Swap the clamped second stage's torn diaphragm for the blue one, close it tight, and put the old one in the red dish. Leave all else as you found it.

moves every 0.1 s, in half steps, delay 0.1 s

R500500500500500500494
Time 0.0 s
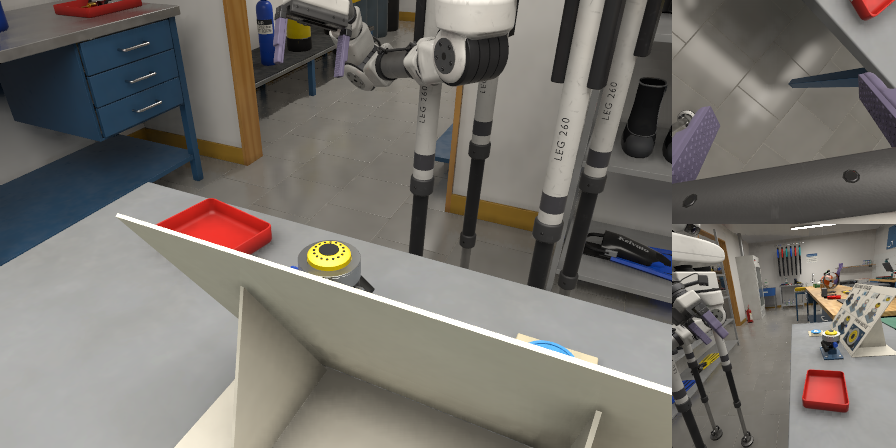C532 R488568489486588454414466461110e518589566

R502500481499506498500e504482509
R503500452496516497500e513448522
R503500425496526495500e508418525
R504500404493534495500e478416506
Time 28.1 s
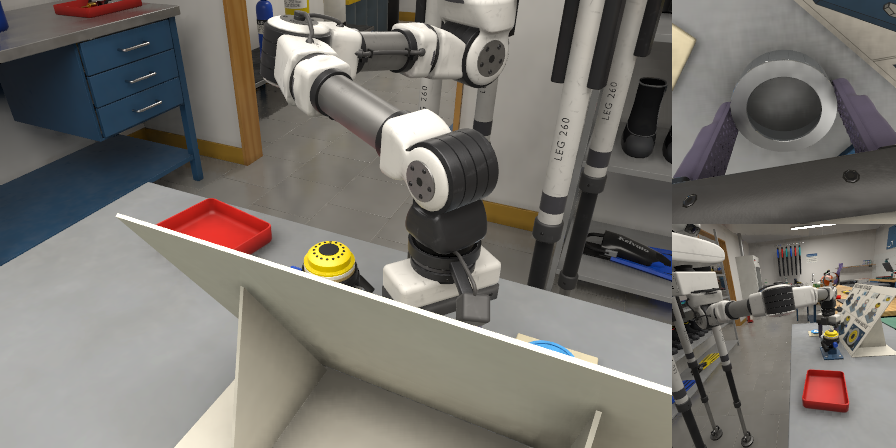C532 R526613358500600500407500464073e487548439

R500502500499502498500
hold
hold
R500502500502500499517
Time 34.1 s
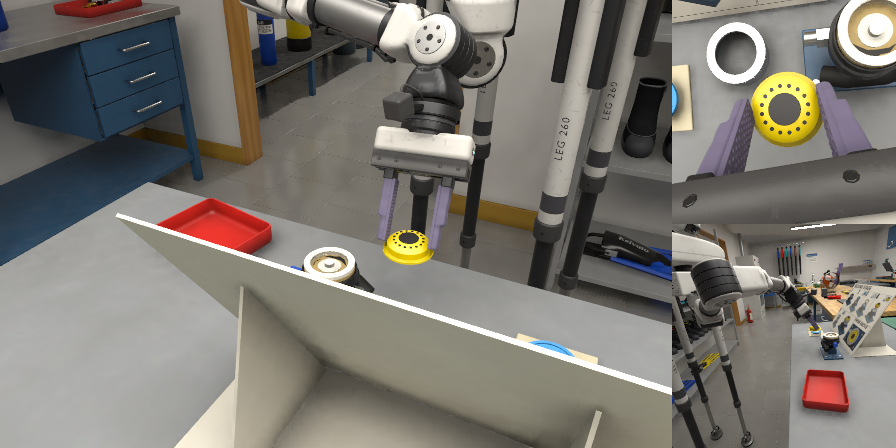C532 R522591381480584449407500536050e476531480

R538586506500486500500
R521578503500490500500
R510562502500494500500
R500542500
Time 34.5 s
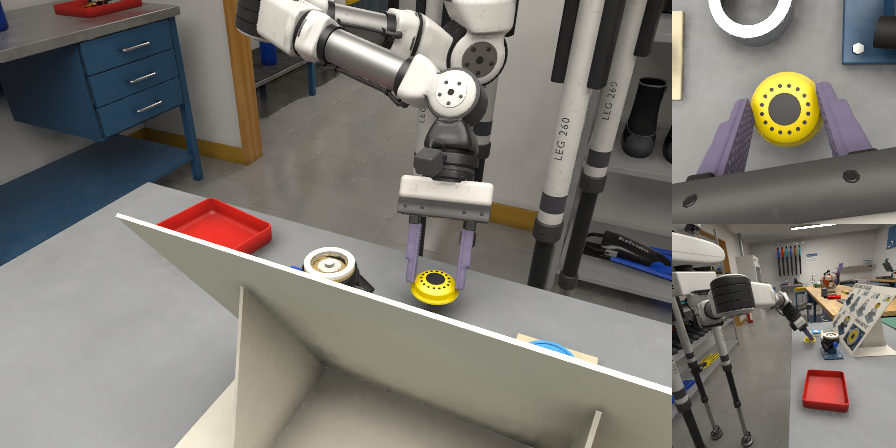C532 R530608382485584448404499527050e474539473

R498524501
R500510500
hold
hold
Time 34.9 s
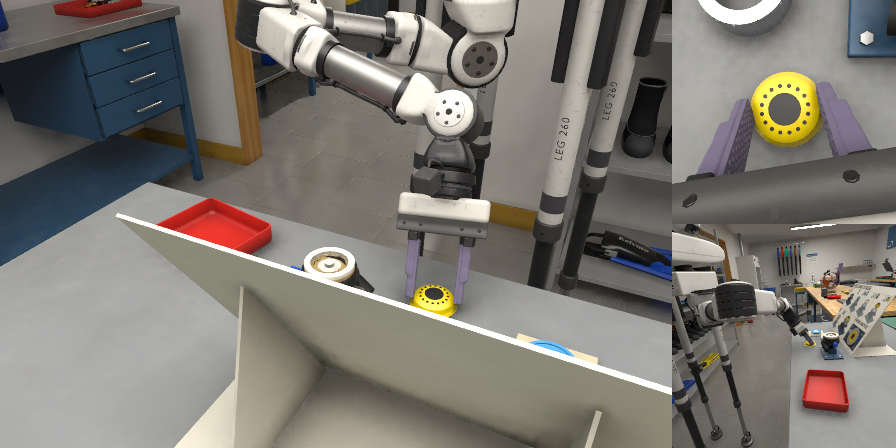C532 R530612382485584447404500526050e473543472

hold
R500502500500500500515
hold
hold
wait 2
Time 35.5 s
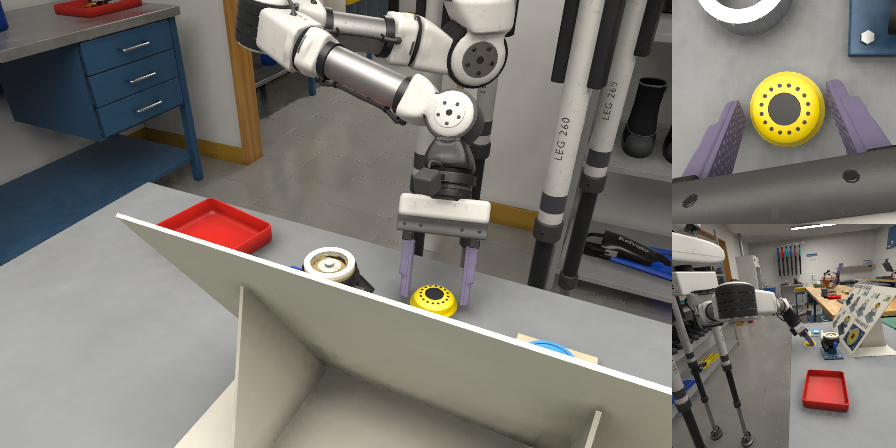C532 R530612382485584447404500527065e473543472

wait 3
R498474501
R496446500500502500512
R486422498500508500500
R469414495500514500500
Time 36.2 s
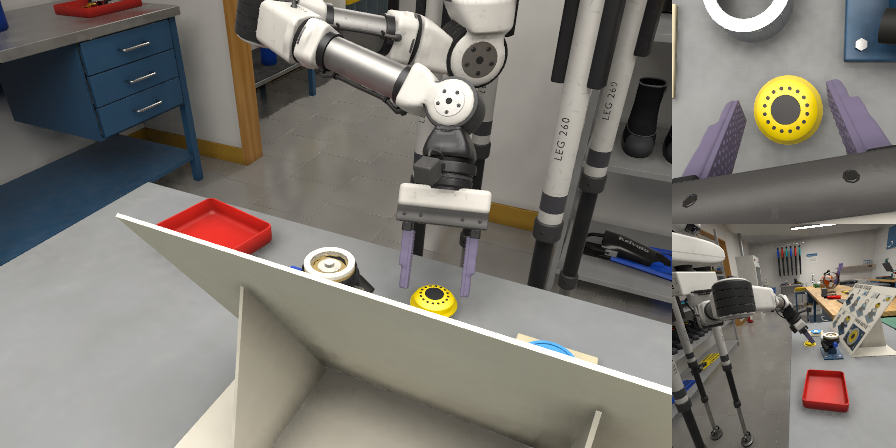C532 R530607382485584447404500527065e474540473

R445420491500516500500
R427434487500516500500
R412450485500514500500
R405462484500514500500
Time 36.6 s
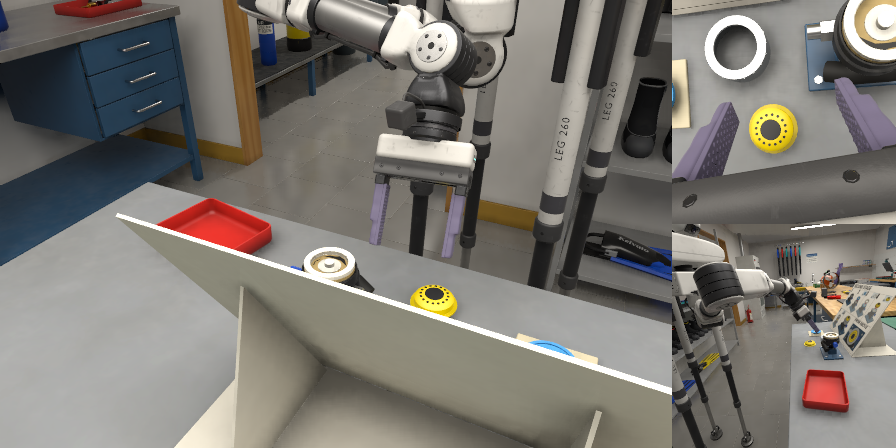C532 R519590380479584449407500537077e475532480

R405470484500514500500
R415480486500514500500
R445500491500510500500
R474516497
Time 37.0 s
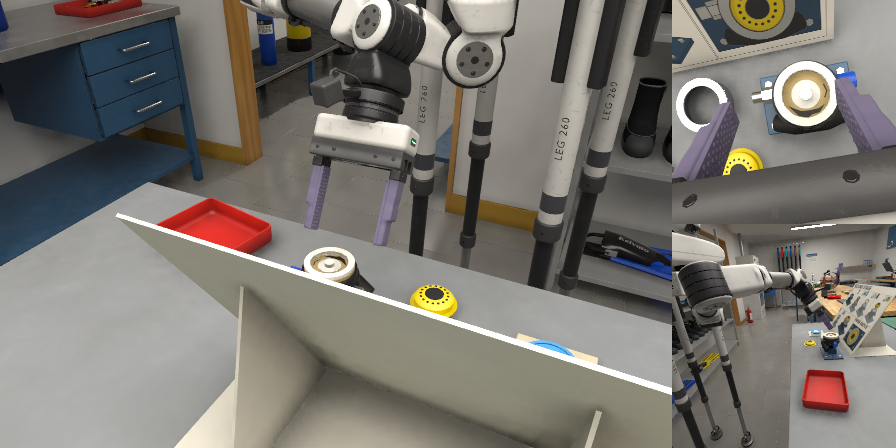C532 R500584377475584452412500547077e475532486

R493516499498502501500
hold
hold
hold
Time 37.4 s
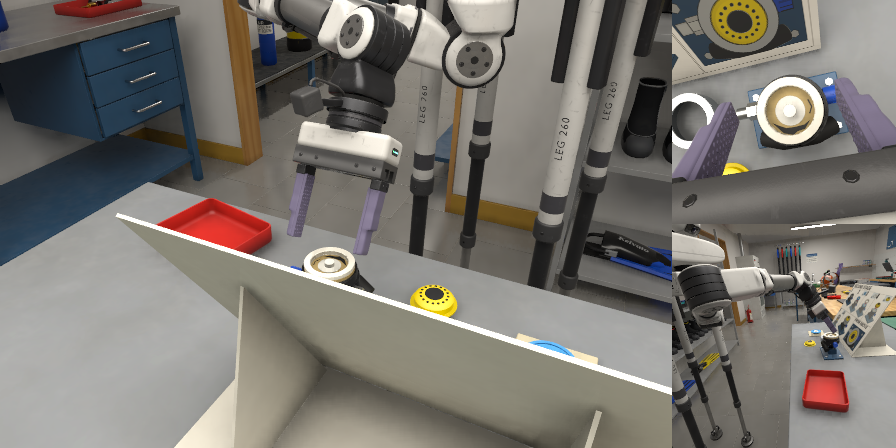C532 R496586376473584452413500549077e474534487

R500516500500500500496
R499530498
R499532498
R500522500
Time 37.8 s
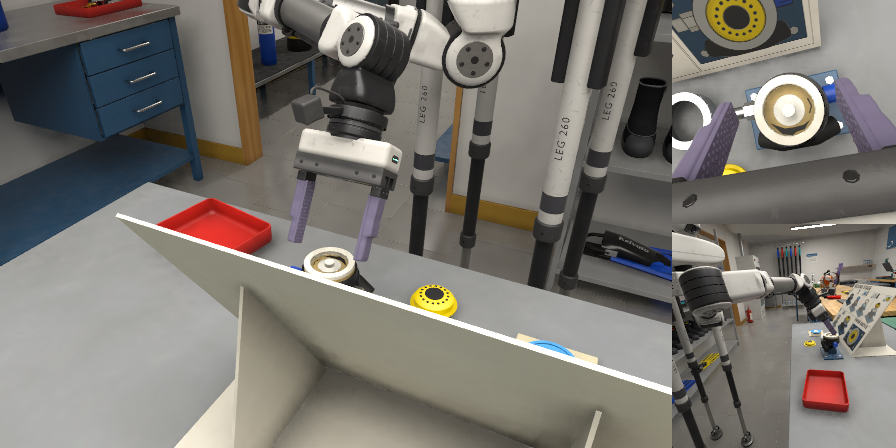C532 R496589376473584452413500549077e474535486

R501512502
hold
R500500500
R500500500502500499484
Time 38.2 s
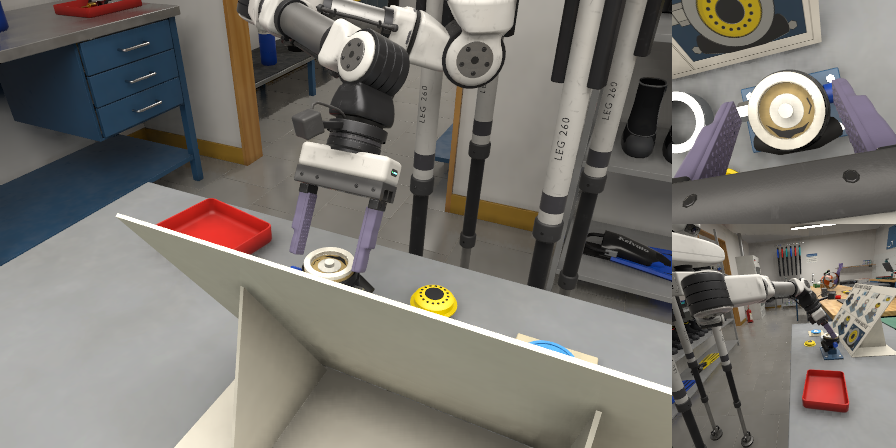C532 R496592376473584452413500549073e473536486

hold
hold
hold
R500500500498500501495
hold
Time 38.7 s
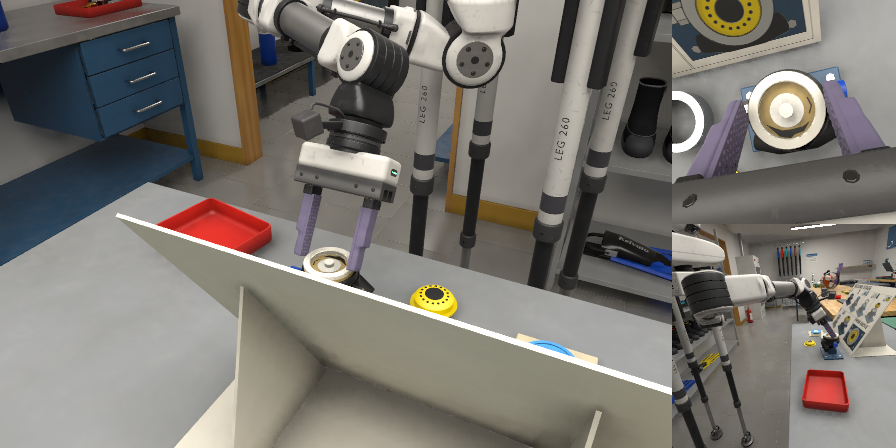C532 R496592376474584453413500549060e473536486

R500500500
hold
hold
R499480503500502500500
R498464510500504500500
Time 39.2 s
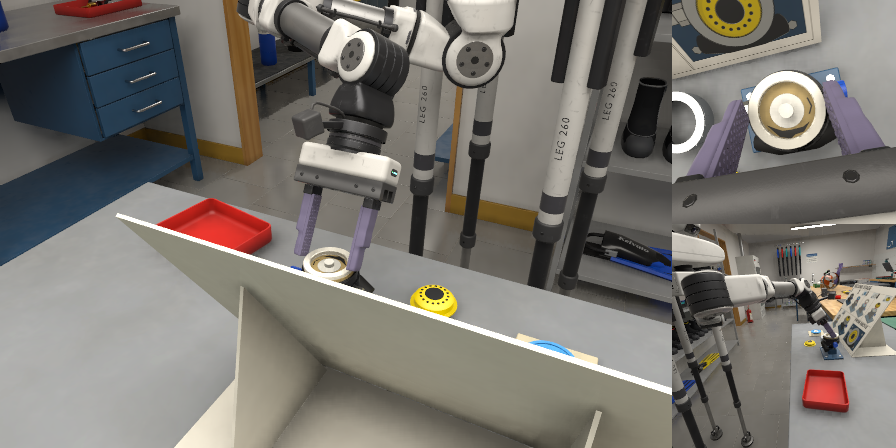C532 R496592376473584452413500549060e473536486

R489468537500506500500
R481486567502508499500e507482565
R478504587502510499500e508492585
R478520591500512500500
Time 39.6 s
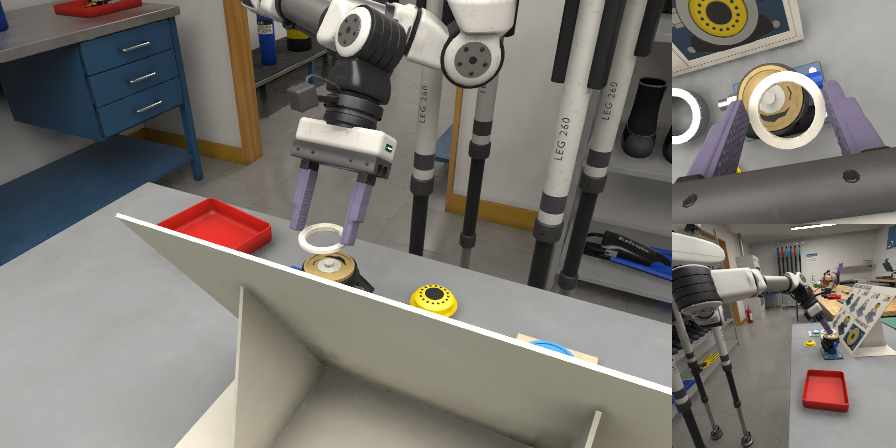C532 R493587386471584454415500553060e475532499

R479542584500512500500
R481560570502512499500
R487578546503512501500
R493588526501512502500
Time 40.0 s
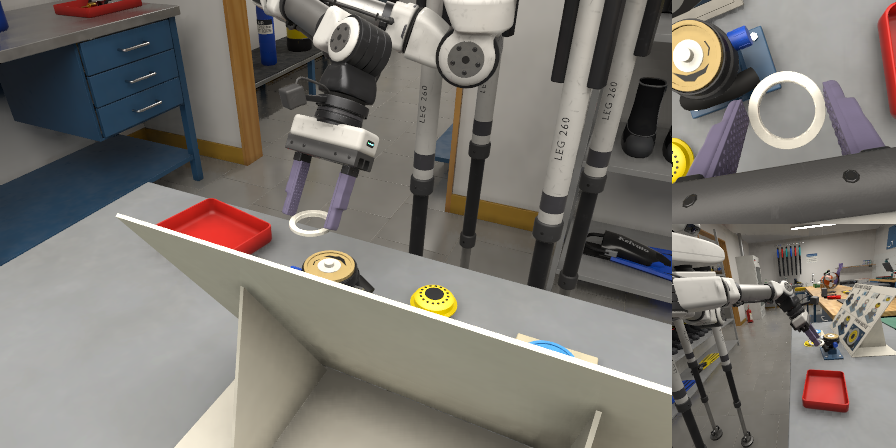C532 R490595402468584456420500559060e476536511

R496576511500508500500
R500558504
R501538502500502500500
R500524500
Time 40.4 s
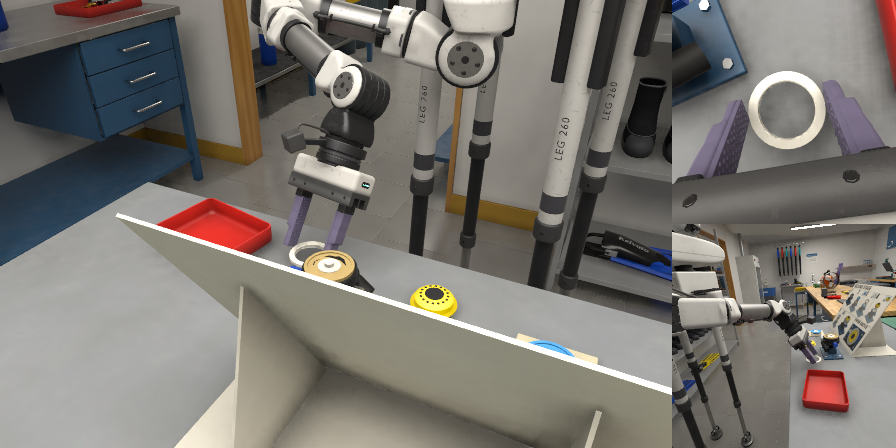C532 R489610405465584458423500564060e474544511

hold
R500502500
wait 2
R500502500502500499510
hold
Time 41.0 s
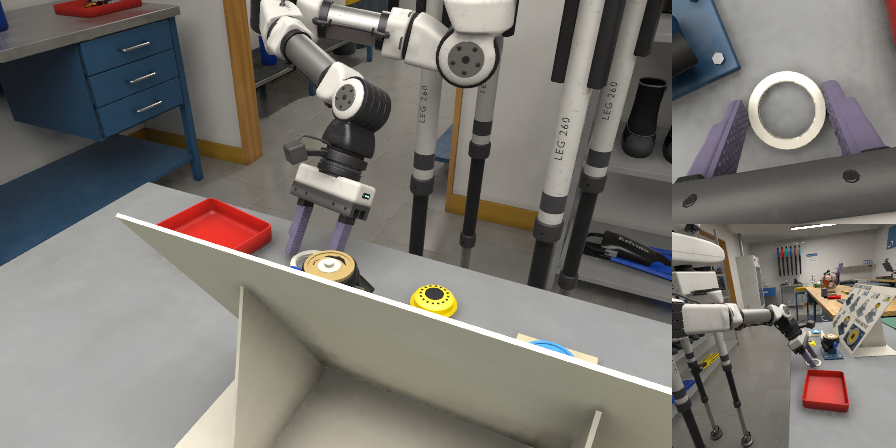C532 R489613405465584458424500564060e473546511

hold
hold
hold
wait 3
R500476500498498501500
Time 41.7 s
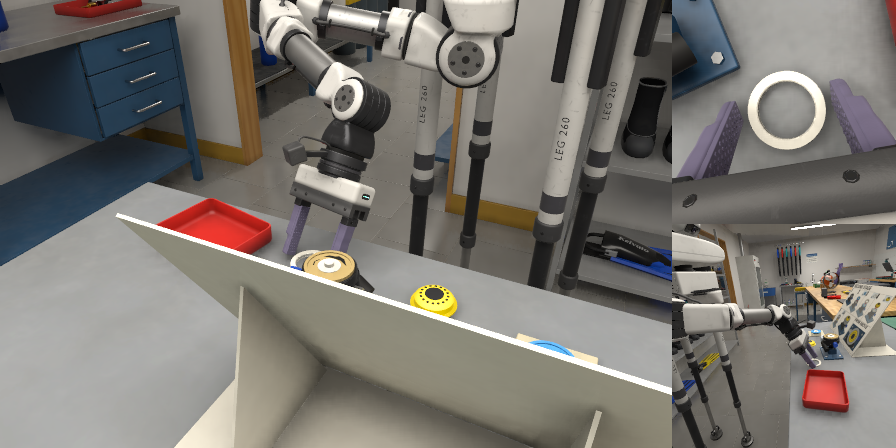C532 R489613405465584459424500564070e473546510

R501448497498496501468
R505424491500494500500
R506414479500490500500
R510416462498488501500e508456480
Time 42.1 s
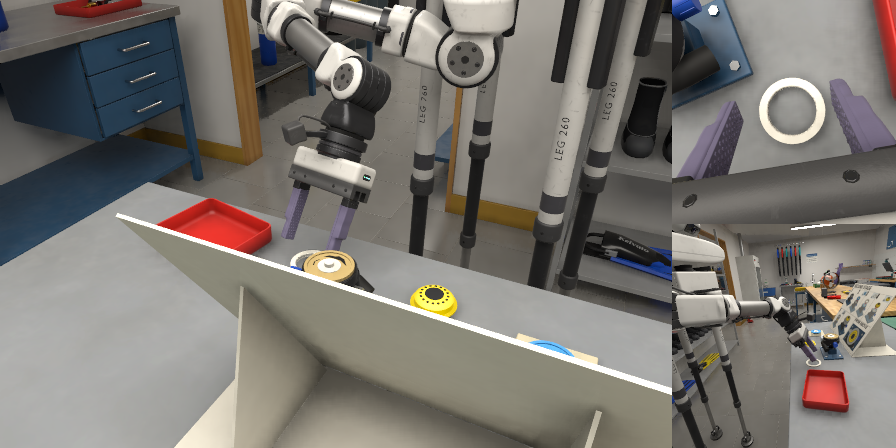C532 R489604404466584457422500563070e475541512

R515426444498488501500
R519442426498488501500
R522456413498488501500
R522470413498490501500
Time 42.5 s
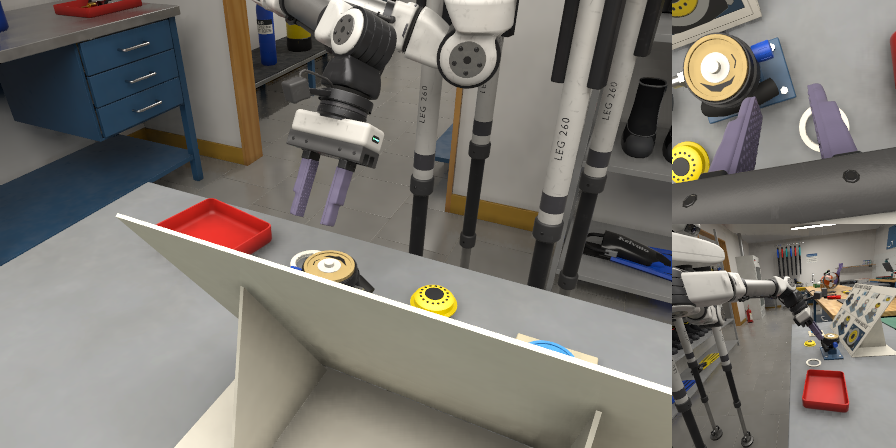C532 R493587391470583453416500555038e475532499

R520480421498490501500
R513500449
R506516477500496500500
R503516492
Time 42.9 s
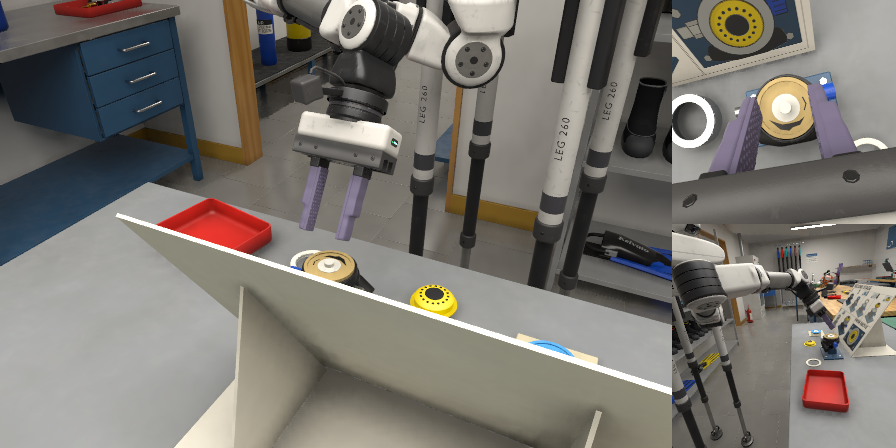C532 R496585377472583452413500550038e475532487

hold
hold
hold
R498516501498500501486
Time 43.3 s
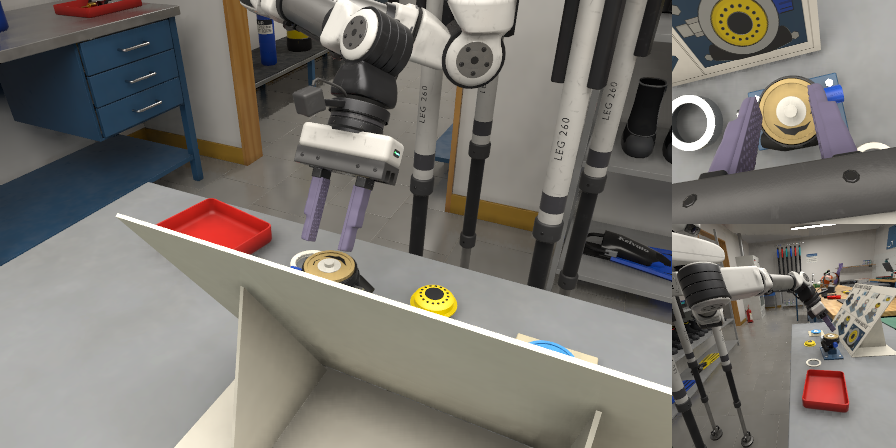C532 R496586376472583451413500549038e475532487

R498530501
R500532500
R500522500
R500512500
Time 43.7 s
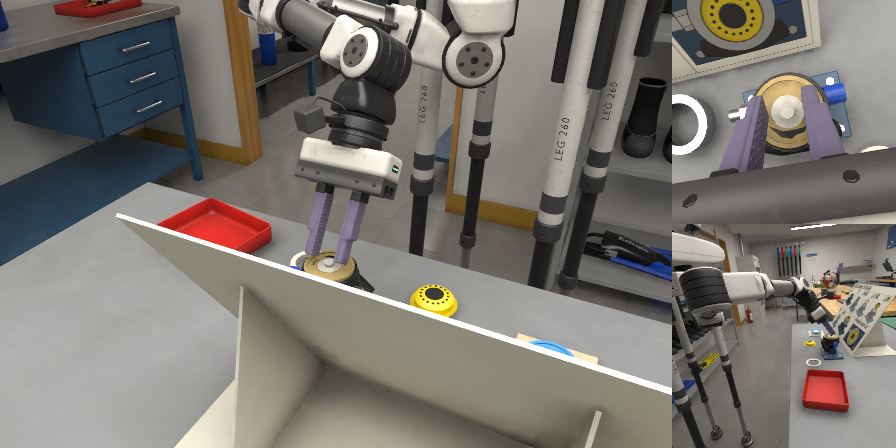C532 R496592376472582451413500549024e474535487

hold
hold
R501500502502500499485
hold
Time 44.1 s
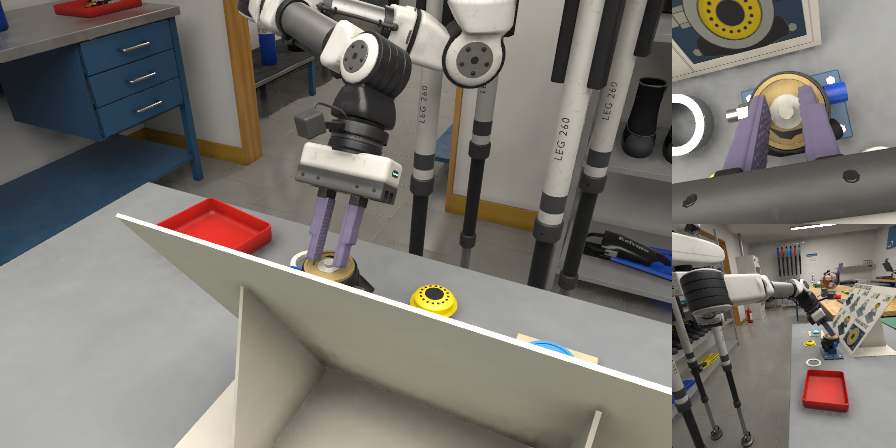C532 R496592376472583451413500549016e474535486

R500498500500500500500
hold
R500500500500500500497
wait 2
R496480502500502500500
R490464507500506500500
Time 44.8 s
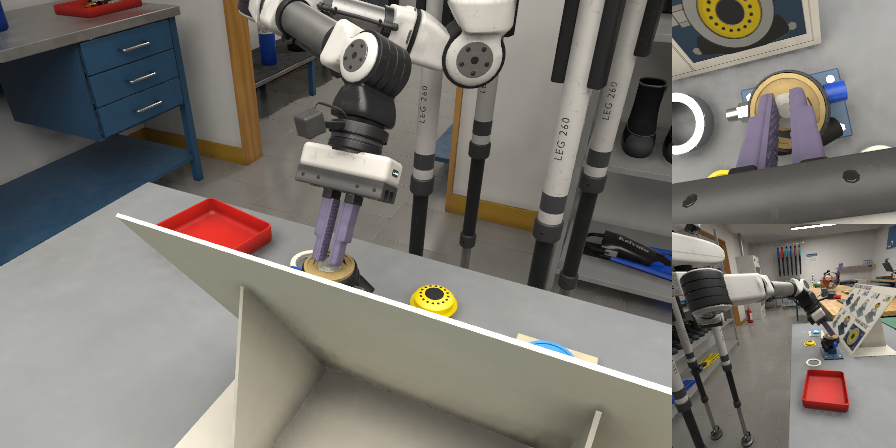C532 R496592376472583451413500549011e474535486

R469470528500512500500
R447490550500518500500
R431504565500520500500
R423514571500522500500
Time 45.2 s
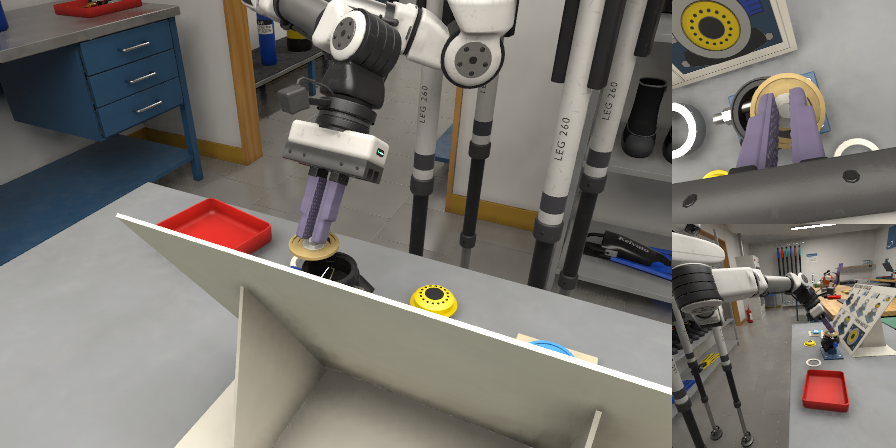C532 R490587382468583454417500556011e474533493

R422518574500522500500
R422518574500520500500
R422516573500520500500e516506574
R422516573500522500500
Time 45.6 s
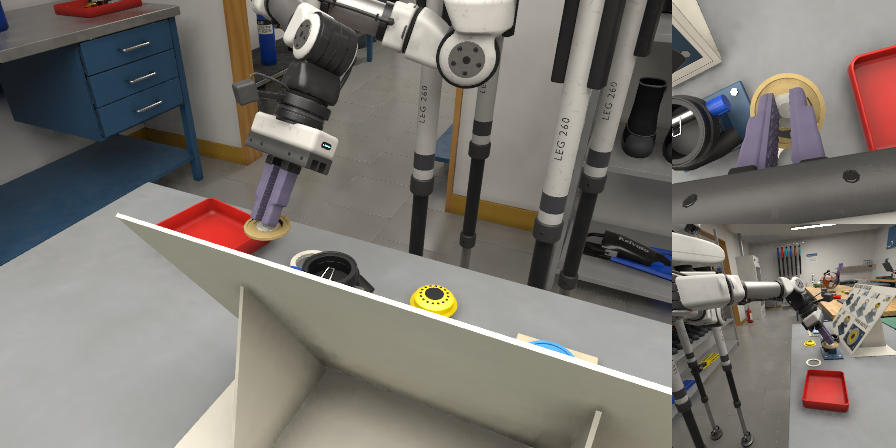C532 R471591400461583459428500569011e477536514

R421516572500522500500
R421520572500522500500
R430526566501522502500
R443534557501520502500
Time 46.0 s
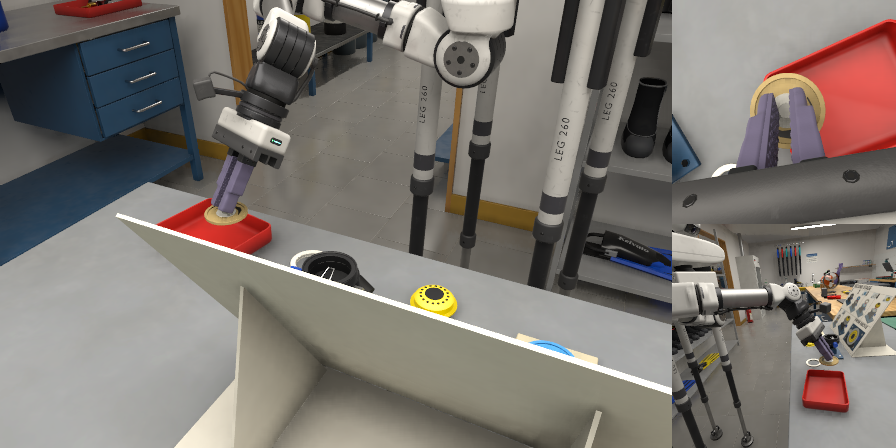C532 R457594413456583465439500579011e480538524

R464538535500514500500
R483536515500508500500
R495522503
R500508500
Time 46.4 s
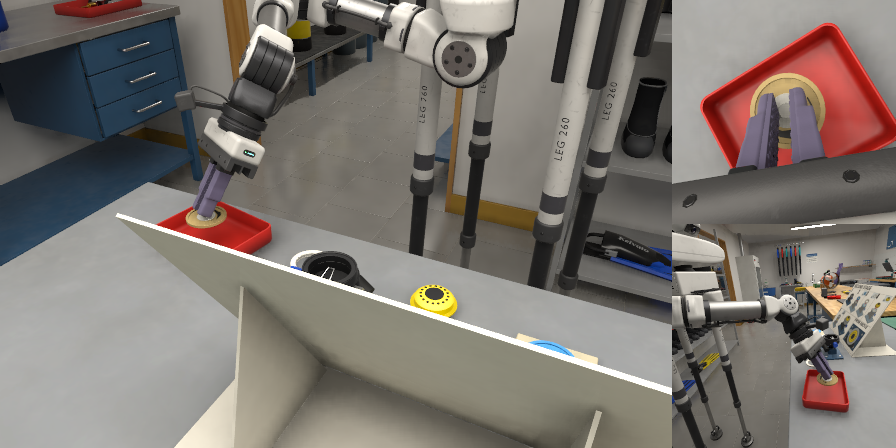C532 R448602422452583470447500585011e481542529

hold
hold
R500518500
R500536500
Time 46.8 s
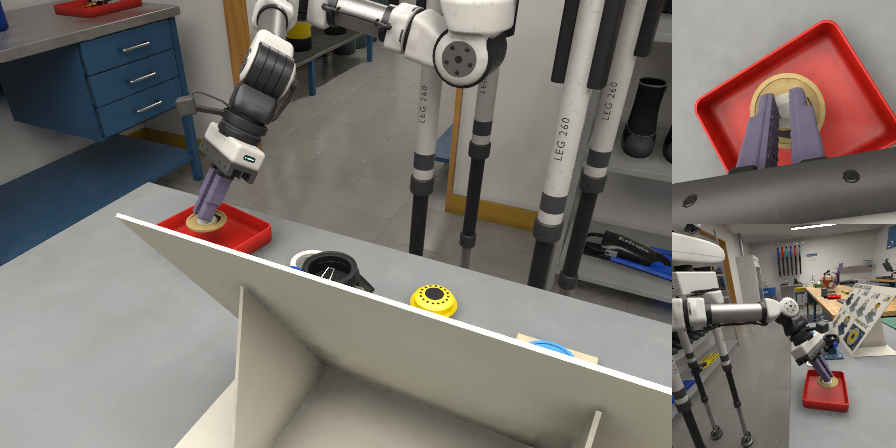C532 R448603422452582470448500585011e481542529

R500538500
R500530500
R500522500
R500516500
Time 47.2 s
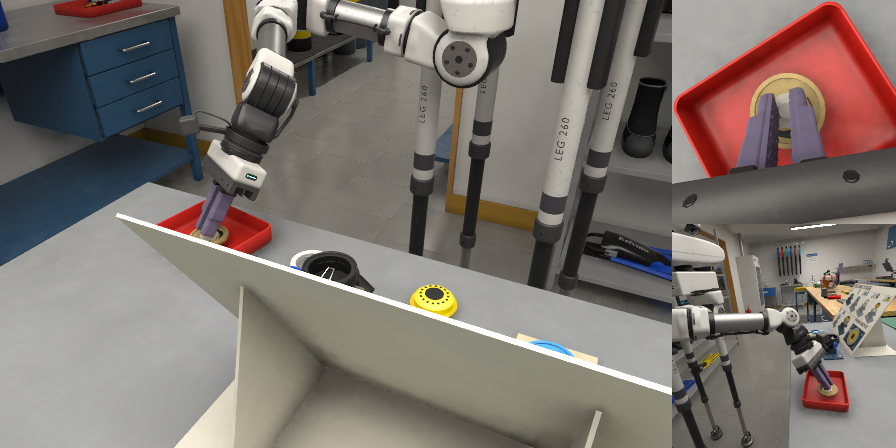C532 R448611422452582470447500585011e479547528

R500508500
hold
hold
R500502500502500499511
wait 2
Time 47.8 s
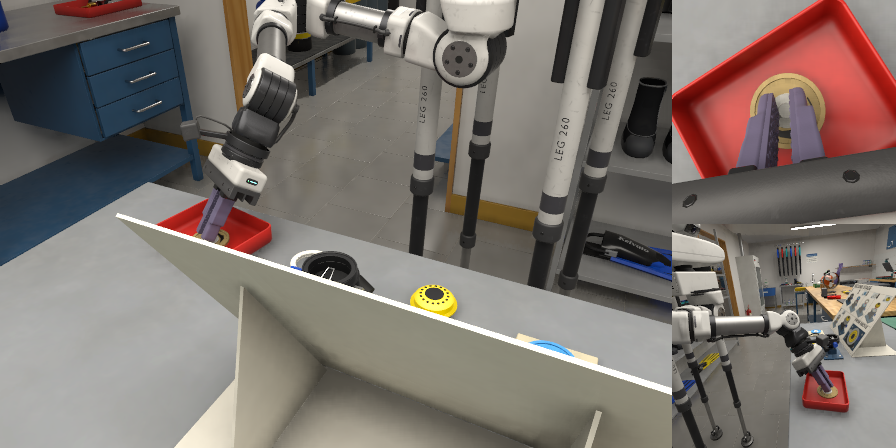C532 R448611422452583471447500585011e479547528

hold
hold
hold
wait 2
R500472500498498501500
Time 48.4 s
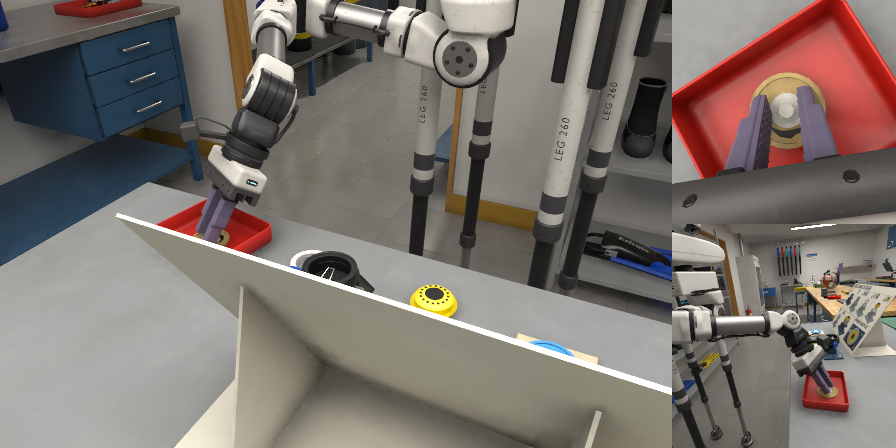C532 R448612421452583471447500585022e479547528

R504442498498496501516
R514420491500488500500e514452506
R529416481500480500500e515450504
R549428467500476500500
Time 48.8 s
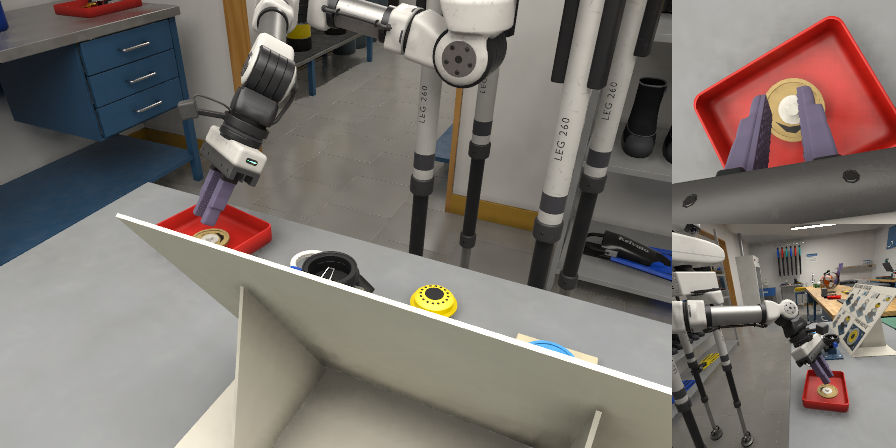C532 R449601421453582468444500583022e481542529

R568448456500476500500
R583472446500476500500
R592490442500478500500
R594500441500478500500
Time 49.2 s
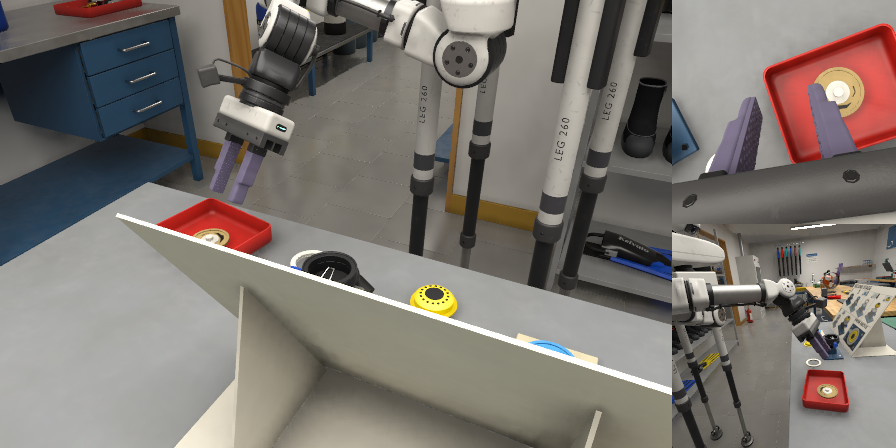C532 R463590412459582461430500572038e481535525

R594502441499480498500
R595502438499480498500
R595500440500480500500
R594500441500478500500
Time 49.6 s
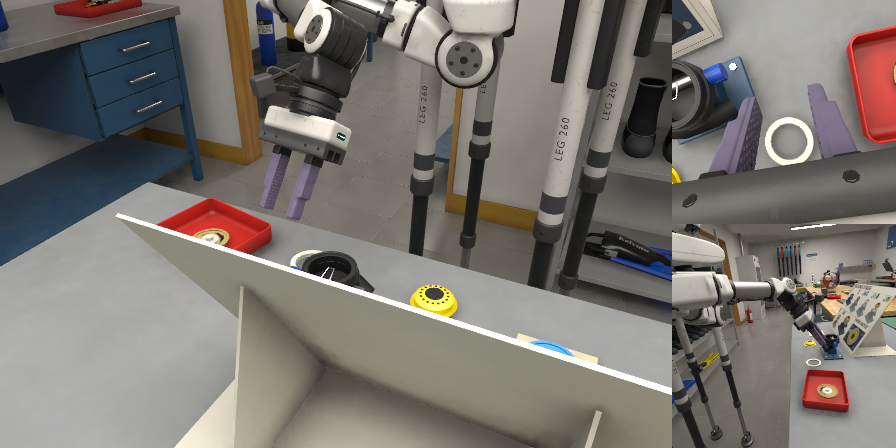C532 R483590399466582455420500560038e477533512

R594500441500478500500
R595502440500480500500e487508410
R595500440500480500500e487528404
R595500440499480498500
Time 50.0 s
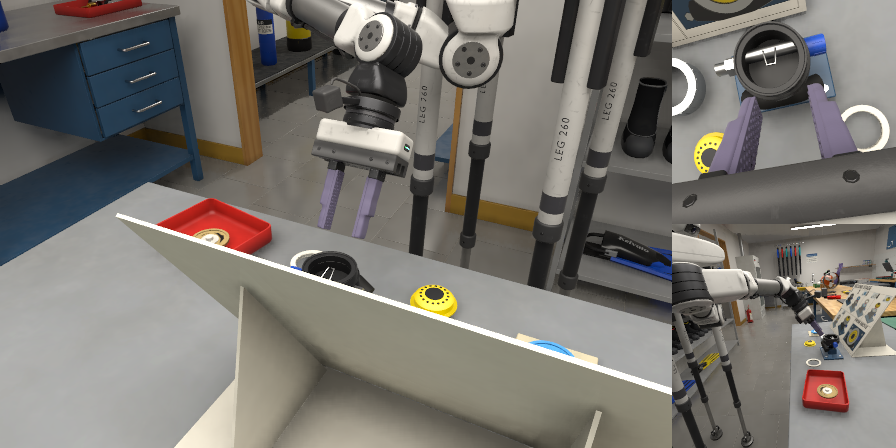C532 R503590386473582450412499548038e474533494

R594500441499480498500
R594500441500478500500
R594500441500478500500
R594502441500480500500
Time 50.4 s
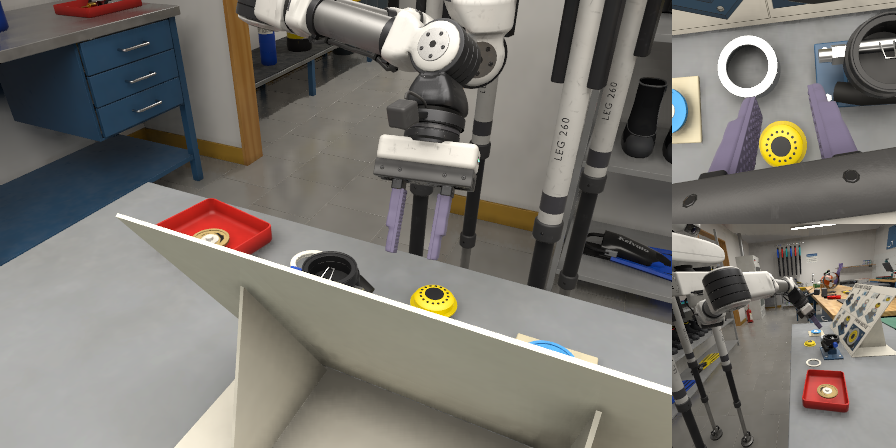C532 R526590372482583447405500532038e477535468

R594502443500480500500
R594504443497478499500
R591510445497478499500
R576532454500478500500
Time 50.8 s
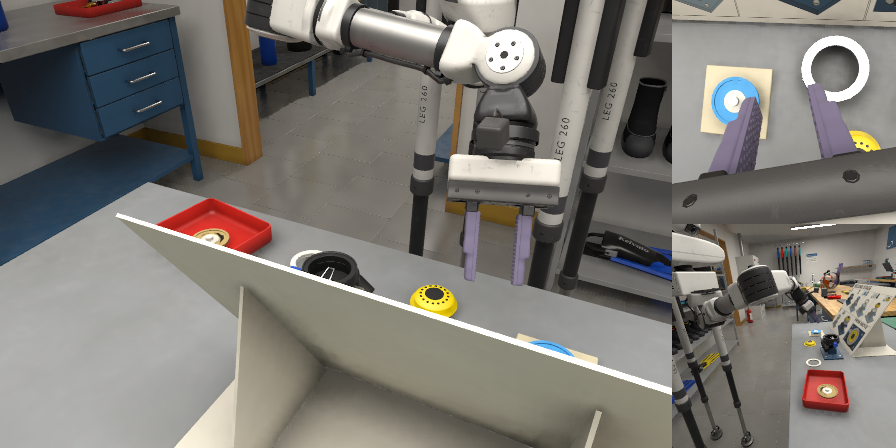C532 R544590361489582444402500519038e482535453

R555552467500478500500
R529556481499484498500
R513544494499492498500
R504526500500496500500
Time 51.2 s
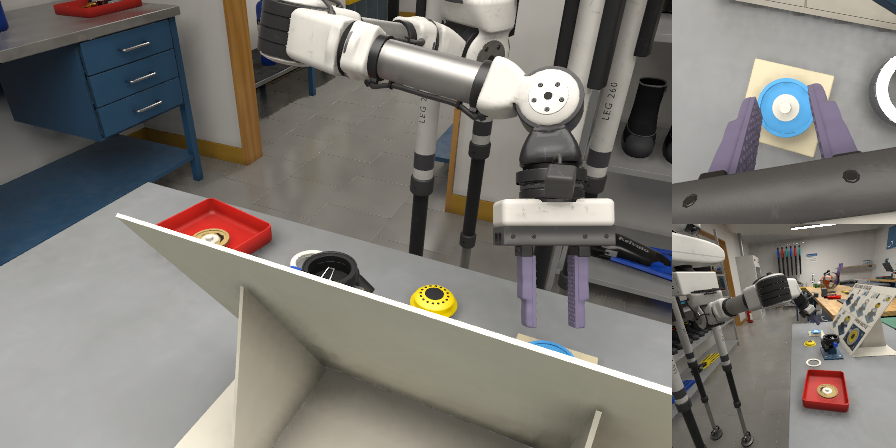C532 R556601353498583444400500504038e486542441

hold
hold
hold
R501516497500500500486
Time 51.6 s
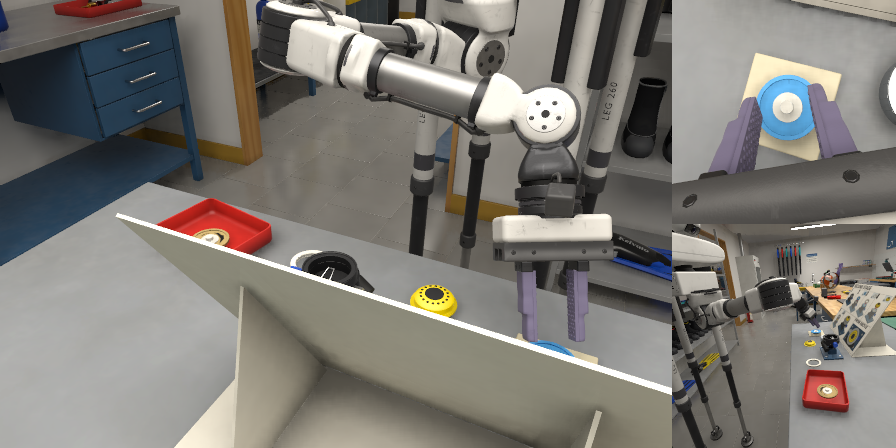C532 R557603353498583444400500503038e486543441

R503530492
R501532493
R501522497
R500512500
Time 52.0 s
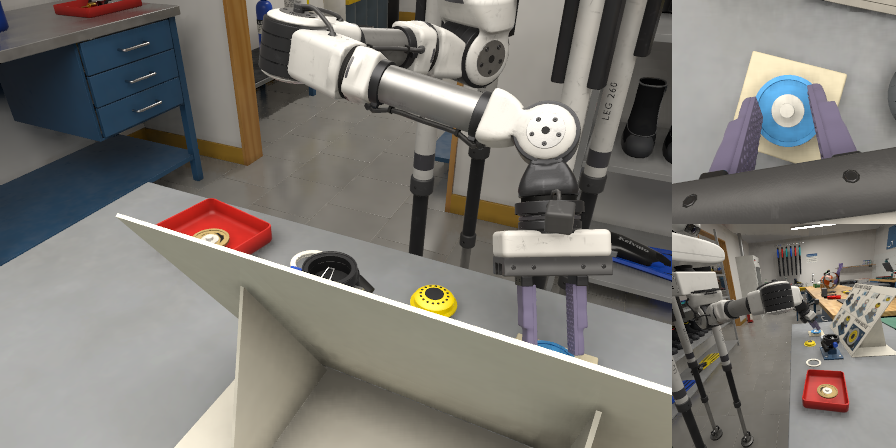C532 R557608352498583444400500502031e487546440

hold
hold
R500498500499500498485
hold
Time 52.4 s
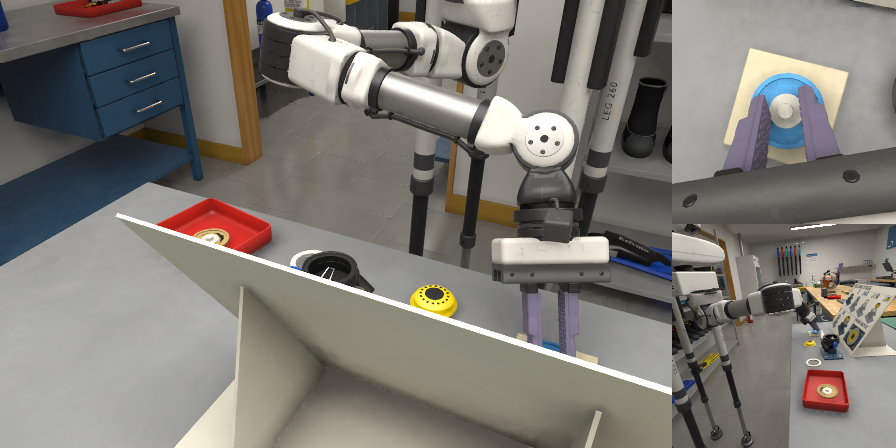C532 R557609352498582444400500502017e487547440

hold
hold
R500500500501500502497
hold
